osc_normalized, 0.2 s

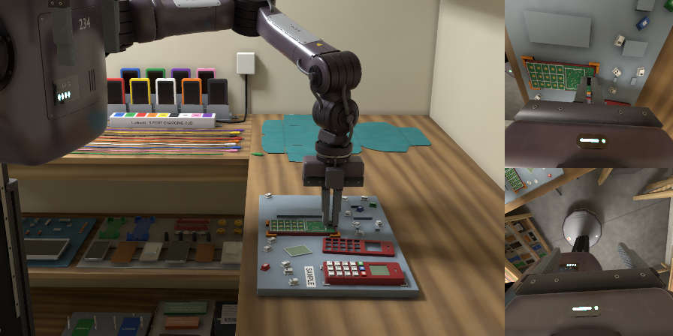R 230 -105 401, 0 0 -100, 0 -100 0, 110. L 512 250 41, 0 0 -100, 96 27 0, 7. Base. Camera 697 -893 530, -27 91 -32, 96 29 0

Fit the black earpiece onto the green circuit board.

[0.000, 0.000, 0.000, 0.000, 0.000, 0.000, -1.00, -0.004, -0.008, -0.012, 0.000, 0.000, 0.000, 0.92, 0.000, 0.000, 0.000]
